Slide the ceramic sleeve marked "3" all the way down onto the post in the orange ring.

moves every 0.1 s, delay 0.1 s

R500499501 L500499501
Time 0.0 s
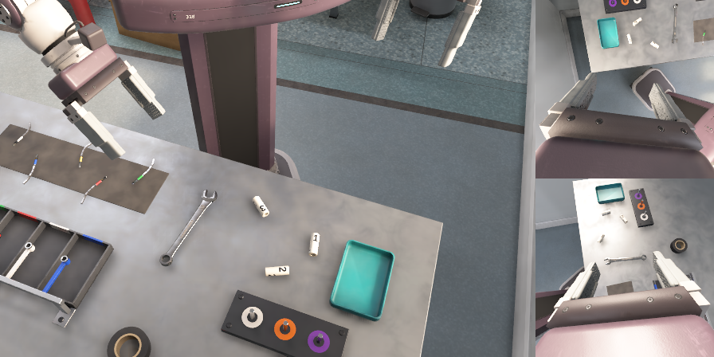C555 R450630363557573463460486410094e422520395 L549607382477590464421505561094e538501439

R504502498500499501500
R509506494500497502500
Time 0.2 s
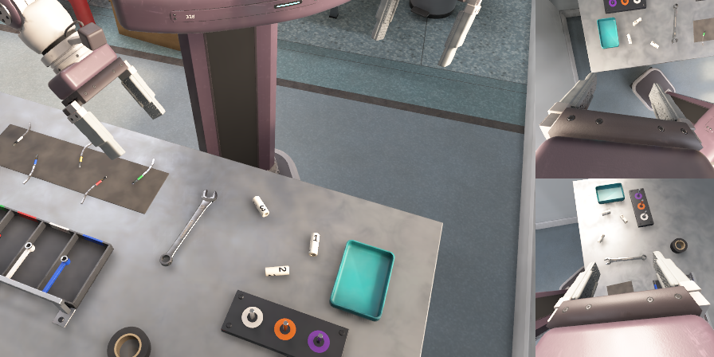C555 R451631363557574464460486409094e422520394 L549607382477590464421505561094e538501440

R514510492501493506500
R517512492502487512500
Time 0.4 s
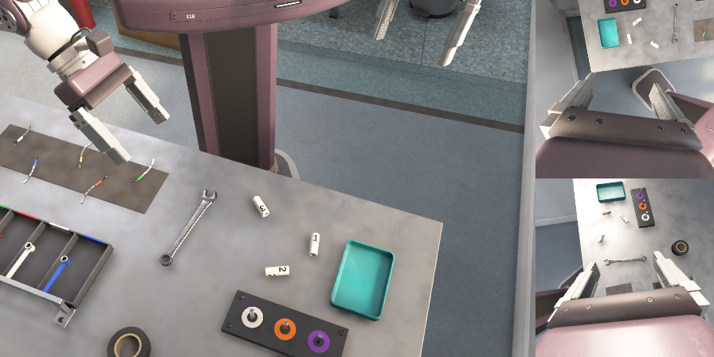C555 R454633361556576467466485407094e425521392 L549607382478590463421505561094e538501440

R519513494501480517500
R520515496500474521500
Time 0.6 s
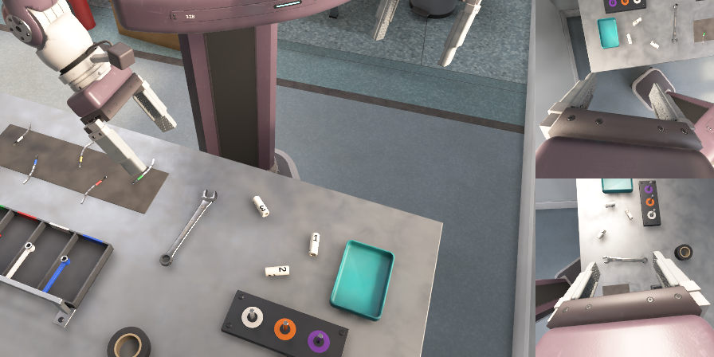C555 R458637359550583476482483403094e431521389 L549607382478590464421505561094e538501440

R520515497498471524500
R522515498496469525489
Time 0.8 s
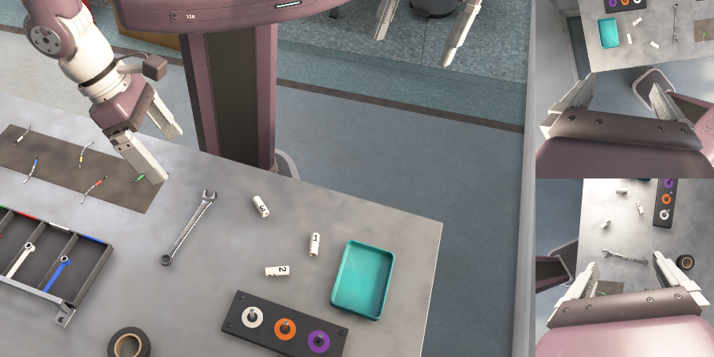C555 R462640358539591485507481402094e439521386 L549607382478590464421505561094e538501440

R523515499494468524500
R523515500493469523484
